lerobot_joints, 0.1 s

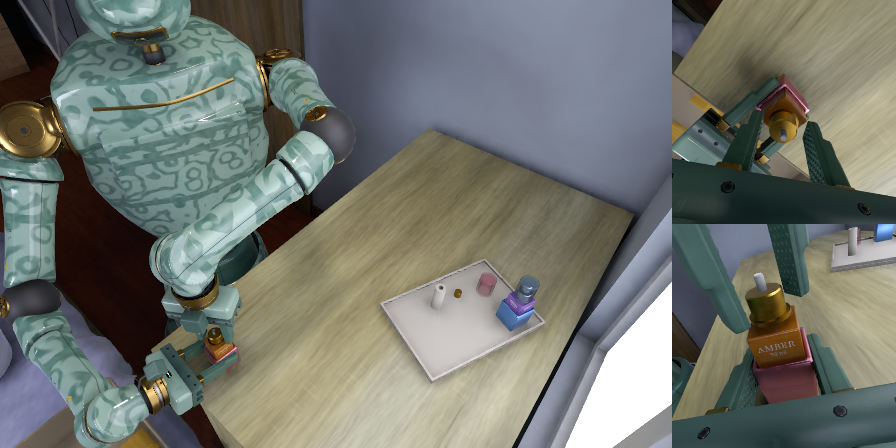R joints 48 23 -38 71 -96 102 -121, 496 -54 799, -31 93 -21, 95 31 -1, 46. L joints 114 -1 -109 81 -102 88 -163, 498 -56 860, 0 1 -100, 58 82 1, 40. Torso joints 220. Base. Camera 951 -37 1542, -63 30 -71, 43 90 0
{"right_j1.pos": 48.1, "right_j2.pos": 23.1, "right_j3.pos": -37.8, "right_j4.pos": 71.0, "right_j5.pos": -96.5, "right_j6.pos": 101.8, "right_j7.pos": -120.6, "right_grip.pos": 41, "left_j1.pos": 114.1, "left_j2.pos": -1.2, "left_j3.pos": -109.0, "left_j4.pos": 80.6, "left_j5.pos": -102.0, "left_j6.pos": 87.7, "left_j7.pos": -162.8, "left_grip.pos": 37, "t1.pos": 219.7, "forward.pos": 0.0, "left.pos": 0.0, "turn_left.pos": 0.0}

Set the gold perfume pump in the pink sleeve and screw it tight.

{"right_j1.pos": 48.1, "right_j2.pos": 23.0, "right_j3.pos": -37.8, "right_j4.pos": 70.8, "right_j5.pos": -96.5, "right_j6.pos": 101.9, "right_j7.pos": -120.9, "right_grip.pos": 34, "left_j1.pos": 113.4, "left_j2.pos": -0.9, "left_j3.pos": -107.9, "left_j4.pos": 80.7, "left_j5.pos": -103.6, "left_j6.pos": 88.8, "left_j7.pos": -136.0, "left_grip.pos": 37, "t1.pos": 219.6, "forward.pos": 0.1, "left.pos": -0.2, "turn_left.pos": 0.0}
